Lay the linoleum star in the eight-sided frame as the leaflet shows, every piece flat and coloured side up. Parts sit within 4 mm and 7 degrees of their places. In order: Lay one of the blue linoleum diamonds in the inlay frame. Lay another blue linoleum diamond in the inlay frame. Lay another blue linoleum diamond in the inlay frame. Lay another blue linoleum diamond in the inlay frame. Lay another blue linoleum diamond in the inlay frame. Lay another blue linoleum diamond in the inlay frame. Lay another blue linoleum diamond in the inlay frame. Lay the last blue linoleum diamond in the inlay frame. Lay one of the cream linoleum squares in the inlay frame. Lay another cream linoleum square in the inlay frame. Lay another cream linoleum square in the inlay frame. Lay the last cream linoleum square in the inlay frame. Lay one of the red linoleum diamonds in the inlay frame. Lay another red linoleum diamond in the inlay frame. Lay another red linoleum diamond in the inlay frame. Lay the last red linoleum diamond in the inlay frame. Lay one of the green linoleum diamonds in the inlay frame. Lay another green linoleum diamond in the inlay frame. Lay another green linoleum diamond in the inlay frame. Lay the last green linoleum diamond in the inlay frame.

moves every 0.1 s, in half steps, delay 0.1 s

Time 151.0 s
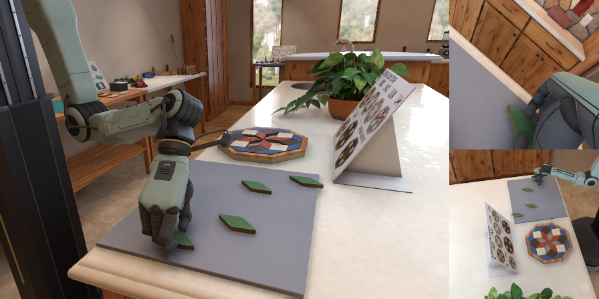C522 R474594367500600500478500403019t522529629i523581631m508552589r487548579e406553443

R500490500500498500500t500505499i501496499
R501478503500496500500i501495498m500500496r500500496
R506470515500490500500t500505498i501494498m500500496r500500497
R512466529500484500500t500506498m500500496r500500497
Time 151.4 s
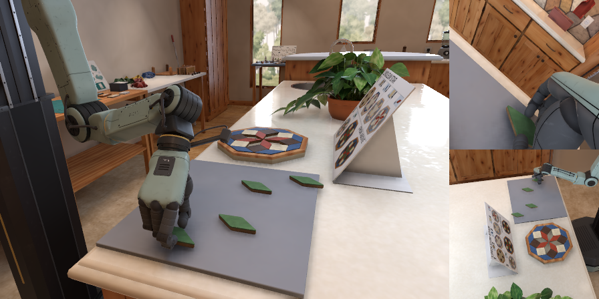C522 R475591368500600500480500402018t522529629i523581631m508553584r487548575e406553443

R518470551500478500500t500507498i501493498m500500496r500501497
R526476569502474501500
R532484583502472501500i501493497m500500496r500501497
R535492590500470500500
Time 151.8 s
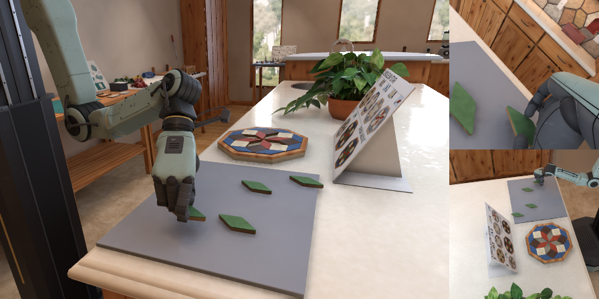C522 R480584383499600500501500400018t522530629i523581631m508553579r487549571e402554448

R535498594500472500500m500501497r500501497
R537500595503472499500
R537502595503470499500
R537500595500472500500m500501499r500502499
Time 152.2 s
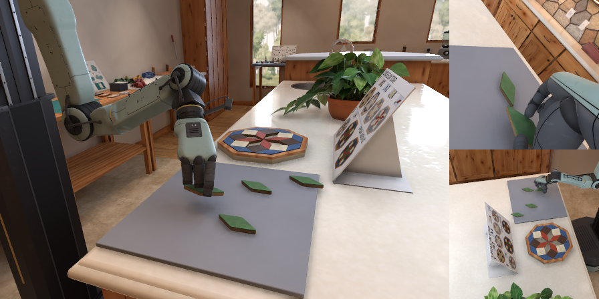C522 R488584404499600499523499403019t522529630i523581631m508554577r487550568e399555453

R537500595501472498500
R537500595503472499500
R537500595503470499500
R540502594502470501500
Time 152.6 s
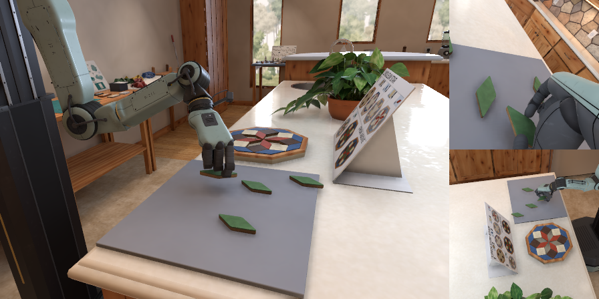C522 R496584425500600499543499410019t522529630i523581631m508554576r487552567e399555455

R538502593502472501500
R537500595503472499500
R539500596503470499500
R537500595503470499500
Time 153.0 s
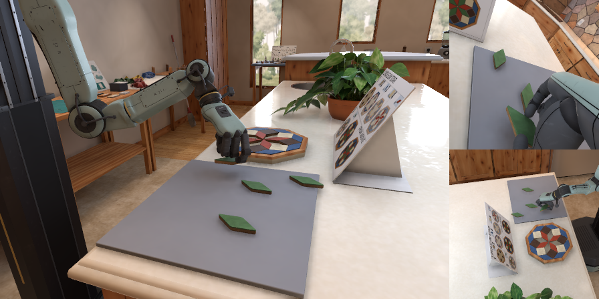C522 R505584446499600499562499422019t522529630i523581631m508554576r487552567e402555458

R537500595503472499500
R539500596503472499500
R539500596503472499500
R537500595501472498500
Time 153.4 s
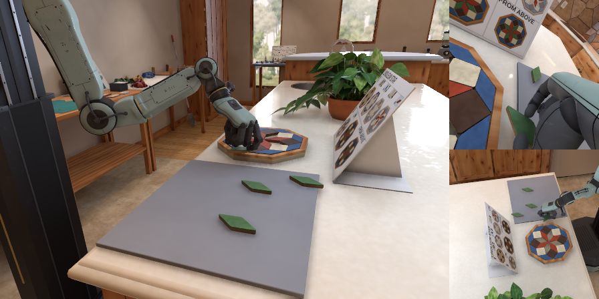C522 R512584465499600499576500435019t522529630i523581631m508554576r487552567e406554461

R536502592500470500500
R538502593502470501500
R535506583503472499500
R527508567503472499500
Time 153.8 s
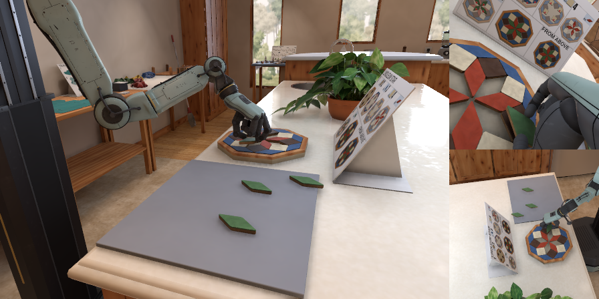C522 R521585488499600499590500456019t522529630i523581631m508554576r487552567e415551467

R518508546503478499500
R513508527501484498500
R507506513
hold
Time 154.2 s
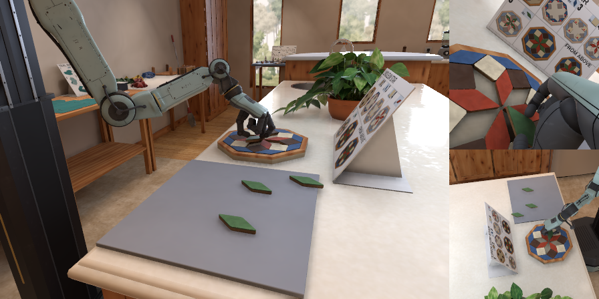C522 R523586495500600499594500467019t522529630i523581631m508554576r487552567e417550469

R500498500503500499500
hold
hold
R501506498
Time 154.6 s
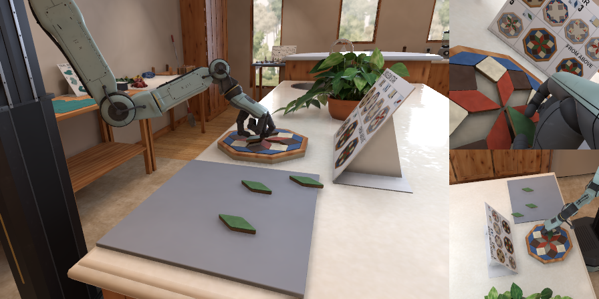C522 R524586495500600500595500467019t522529630i523581631m508554576r487552567e417550469

R501512498500502500500
R500514500
R500514500
R498512499
